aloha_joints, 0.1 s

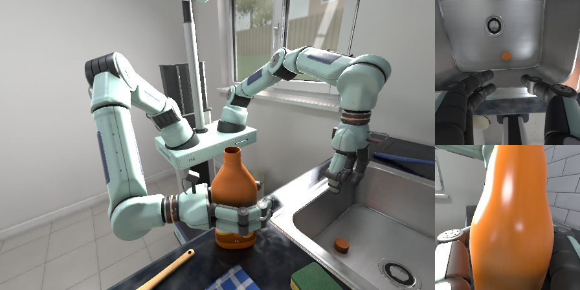R joints 24 45 -7 92 51 97 -85, 696 -252 1030, 46 89 0, 89 -46 0, 53, tips 0 -40 176, 15 37 178, -15 36 178. L joints -18 64 5 44 -53 94 87, 756 23 978, 4 0 -100, 0 -100 0, 53, tips 0 38 176, 15 -37 178, -15 -36 178. Torso joints 495. Camera 948 -510 1328, -77 49 -42, 56 82 -7
[-0.308, 1.110, 0.090, 0.764, -0.920, 1.642, 1.526, 0.34, 0.000, 0.038, 0.176, 0.015, -0.037, 0.178, -0.015, -0.036, 0.178, 0.422, 0.786, -0.126, 1.604, 0.893, 1.699, -1.488, 0.35, 0.000, -0.040, 0.176, 0.015, 0.037, 0.178, -0.015, 0.036, 0.178, 0.495]

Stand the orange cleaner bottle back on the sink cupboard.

[-0.320, 1.074, 0.084, 0.793, -0.919, 1.662, 1.524, 0.34, 0.000, 0.039, 0.176, 0.015, -0.037, 0.178, -0.015, -0.036, 0.178, 0.422, 0.786, -0.126, 1.604, 0.895, 1.698, -1.487, 0.48, 0.000, -0.051, 0.177, 0.015, 0.047, 0.178, -0.015, 0.047, 0.178, 0.495]
